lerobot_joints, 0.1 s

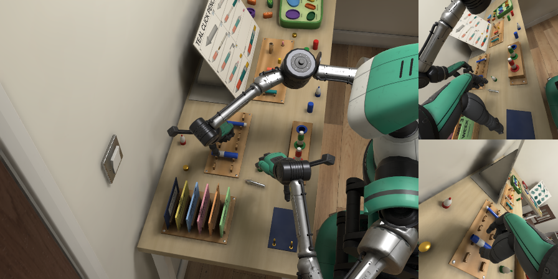R joints 119 0 -111 55 94 -113 136, 593 -61 61, -14 0 -99, -1 -100 0, 22, tips 15 21 124, 15 73 126, 6 43 74, -10 40 66, -22 39 59. L joints 91 65 -56 139 92 -72 14, 389 86 137, 0 0 -100, -49 87 0, 96, tips 15 12 123, 21 -106 124, 4 -106 125, -13 -107 122, -28 -104 102. Torso joints 128. Base. Camera 352 859 1298, 18 -60 -78, -98 -21 -6
{"right_j1.pos": 118.8, "right_j2.pos": -0.4, "right_j3.pos": -111.4, "right_j4.pos": 54.6, "right_j5.pos": 94.3, "right_j6.pos": -113.5, "right_j7.pos": 136.2, "right_grip.pos": 23, "right_thumb_x.pos": 14.9, "right_thumb_y.pos": 20.6, "right_thumb_z.pos": 124.4, "right_index_x.pos": 15.2, "right_index_y.pos": 72.9, "right_index_z.pos": 125.7, "right_middle_x.pos": 6.3, "right_middle_y.pos": 43.1, "right_middle_z.pos": 74.3, "right_ring_x.pos": -10.1, "right_ring_y.pos": 39.8, "right_ring_z.pos": 66.0, "right_little_x.pos": -21.5, "right_little_y.pos": 39.2, "right_little_z.pos": 59.2, "left_j1.pos": 91.1, "left_j2.pos": 64.7, "left_j3.pos": -56.2, "left_j4.pos": 139.0, "left_j5.pos": 92.4, "left_j6.pos": -71.8, "left_j7.pos": 13.7, "left_grip.pos": 100, "left_thumb_x.pos": 15.1, "left_thumb_y.pos": 12.0, "left_thumb_z.pos": 123.1, "left_index_x.pos": 21.1, "left_index_y.pos": -105.7, "left_index_z.pos": 124.2, "left_middle_x.pos": 4.0, "left_middle_y.pos": -106.2, "left_middle_z.pos": 125.3, "left_ring_x.pos": -12.5, "left_ring_y.pos": -106.9, "left_ring_z.pos": 121.5, "left_little_x.pos": -28.1, "left_little_y.pos": -104.4, "left_little_z.pos": 102.2, "t1.pos": 127.8, "forward.pos": 0.0, "left.pos": 0.0, "turn_left.pos": 0.0}

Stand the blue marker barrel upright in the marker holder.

{"right_j1.pos": 117.3, "right_j2.pos": -0.8, "right_j3.pos": -111.6, "right_j4.pos": 54.2, "right_j5.pos": 93.5, "right_j6.pos": -112.4, "right_j7.pos": 136.6, "right_grip.pos": 16, "right_thumb_x.pos": 14.9, "right_thumb_y.pos": 25.6, "right_thumb_z.pos": 124.4, "right_index_x.pos": 15.2, "right_index_y.pos": 66.9, "right_index_z.pos": 125.7, "right_middle_x.pos": 6.3, "right_middle_y.pos": 43.2, "right_middle_z.pos": 74.5, "right_ring_x.pos": -10.1, "right_ring_y.pos": 39.8, "right_ring_z.pos": 66.0, "right_little_x.pos": -21.3, "right_little_y.pos": 39.2, "right_little_z.pos": 59.2, "left_j1.pos": 91.0, "left_j2.pos": 64.7, "left_j3.pos": -56.2, "left_j4.pos": 138.9, "left_j5.pos": 92.4, "left_j6.pos": -71.8, "left_j7.pos": 13.6, "left_grip.pos": 100, "left_thumb_x.pos": 15.1, "left_thumb_y.pos": 12.0, "left_thumb_z.pos": 123.1, "left_index_x.pos": 21.1, "left_index_y.pos": -105.7, "left_index_z.pos": 124.2, "left_middle_x.pos": 4.0, "left_middle_y.pos": -106.2, "left_middle_z.pos": 125.3, "left_ring_x.pos": -12.5, "left_ring_y.pos": -106.9, "left_ring_z.pos": 121.5, "left_little_x.pos": -28.1, "left_little_y.pos": -104.4, "left_little_z.pos": 102.2, "t1.pos": 127.7, "forward.pos": 0.0, "left.pos": 0.0, "turn_left.pos": 0.0}
